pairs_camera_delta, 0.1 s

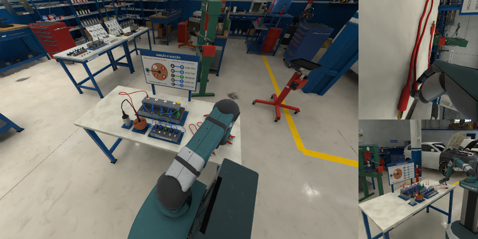R 406 133 1002, 77 39 51, -10 -72 69, 3, tips 15 33 124, 16 58 125, 7 44 67. Base. Head -61 46. Camera 1626, 0 -69 -72

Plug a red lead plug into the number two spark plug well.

position x=+0 y=+0 z=+0 rotation rx=-0.4 ry=-0.2 rz=+0.5 grip=-3 thumb thumb_x=+4 thumb_y=+16 thumb_z=-5 index index_x=+2 index_y=-14 index_z=-5 middle middle_x=+0 middle_y=+0 middle_z=-3 | base forward=+0 left=+0 turn_left=+0.0
